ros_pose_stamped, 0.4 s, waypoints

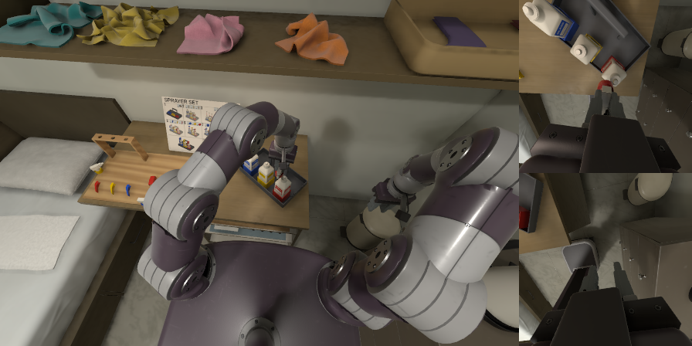R 329 -360 282, 0 0 -100, 0 -100 0, 31. L 475 -24 256, 0 1 -100, -16 -99 -1, 16. Base. Camera 12 6 909, 55 6 -84, 11 -99 0
right_pose: {position: {x: 0.3288, y: -0.3603, z: 0.2820}, orientation: {x: -1.000, y: -0.002, z: 0.002, w: 0.001}}
right_gripper: {position: 0.0306}
left_pose: {position: {x: 0.4750, y: -0.0245, z: 0.2564}, orientation: {x: -0.997, y: 0.081, z: 0.000, w: 0.004}}
left_gripper: {position: 0.0156}
base: {forward: 0.0000, left: 0.0000, turn_left: 0.000}

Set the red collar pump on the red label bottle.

right_pose: {position: {x: 0.3291, y: -0.3601, z: 0.2819}, orientation: {x: -1.000, y: -0.002, z: 0.002, w: 0.001}}
left_pose: {position: {x: 0.4769, y: -0.0530, z: 0.2606}, orientation: {x: -0.980, y: 0.200, z: 0.002, w: 0.001}}
left_gripper: {position: 0.0000}
base: {forward: -0.0001, left: -0.0001, turn_left: 0.000}
